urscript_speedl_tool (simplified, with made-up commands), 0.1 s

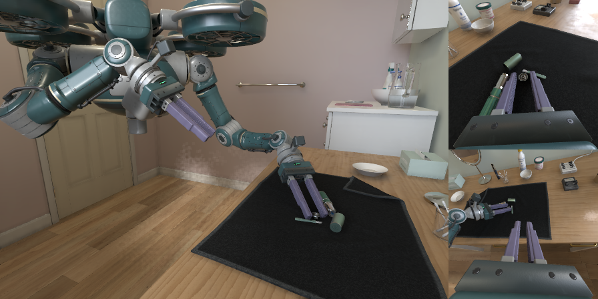R -36 85 467, 74 63 -21, -45 24 -86, 13. L 210 273 497, 17 53 -83, -98 0 -21, 29. Camera 291, 0 25 97, 100 0 0

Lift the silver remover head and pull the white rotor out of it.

right: speedl(in_tool([0.000, 0.000, 0.000, 0.00, 0.00, 0.00]), a=5)
right: rq_move(215)
left: speedl(in_tool([0.000, 0.000, 0.000, -0.04, 0.00, 0.02]), a=5)
left: rq_move(163)
